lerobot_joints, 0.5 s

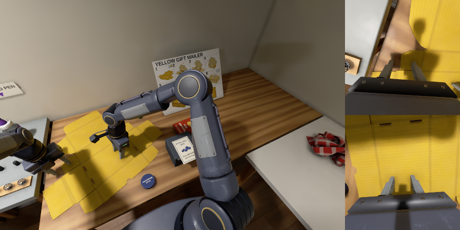R joints -9 52 27 89 -32 55 -60, 457 45 16, -7 21 -97, 94 34 0, 44. L joints -4 32 -17 95 -7 49 14, 488 281 24, 3 -8 -100, 34 -94 9, 50. Torso joints 419. Base. Camera 43 -34 633, 62 -29 -73, -43 -90 0
{"right_j1.pos": -9.1, "right_j2.pos": 52.0, "right_j3.pos": 26.9, "right_j4.pos": 89.1, "right_j5.pos": -32.1, "right_j6.pos": 54.8, "right_j7.pos": -59.9, "right_grip.pos": 40, "left_j1.pos": -3.6, "left_j2.pos": 31.9, "left_j3.pos": -17.3, "left_j4.pos": 95.3, "left_j5.pos": -7.4, "left_j6.pos": 49.5, "left_j7.pos": 13.6, "left_grip.pos": 46, "t1.pos": 419.1, "forward.pos": 0.0, "left.pos": 0.0, "turn_left.pos": 0.0}

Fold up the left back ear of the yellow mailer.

{"right_j1.pos": -8.9, "right_j2.pos": 53.0, "right_j3.pos": 26.2, "right_j4.pos": 89.7, "right_j5.pos": -32.7, "right_j6.pos": 53.2, "right_j7.pos": -59.7, "right_grip.pos": 40, "left_j1.pos": -4.5, "left_j2.pos": 33.8, "left_j3.pos": -17.0, "left_j4.pos": 94.7, "left_j5.pos": -7.3, "left_j6.pos": 48.6, "left_j7.pos": 15.1, "left_grip.pos": 46, "t1.pos": 418.0, "forward.pos": 0.1, "left.pos": 0.0, "turn_left.pos": 0.0}
